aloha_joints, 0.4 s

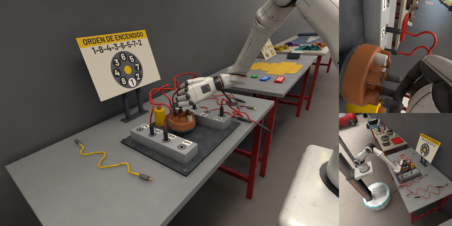R joints 39 48 95 -70 -83 -6, 723 -215 958, 89 4 -45, 0 100 8, 1, tips 24 50 154, 26 80 156, 9 64 89, -14 60 79, -31 60 72. Torso joints 587. Base. Camera 158 475 1328, 61 -67 -43, -76 -65 -7
[0.681, 0.833, 1.655, -1.216, -1.452, -0.102, 0.01, 0.024, 0.050, 0.154, 0.026, 0.080, 0.156, 0.009, 0.064, 0.089, -0.014, 0.060, 0.079, -0.031, 0.060, 0.072, 0.587, 0.000, 0.000, 0.000]

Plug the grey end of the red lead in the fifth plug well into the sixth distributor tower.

[0.681, 0.840, 1.645, -1.221, -1.458, -0.097, 0.00, 0.029, 0.076, 0.139, 0.032, 0.054, 0.139, 0.010, 0.064, 0.088, -0.015, 0.061, 0.079, -0.031, 0.060, 0.072, 0.587, 0.000, 0.000, 0.000]
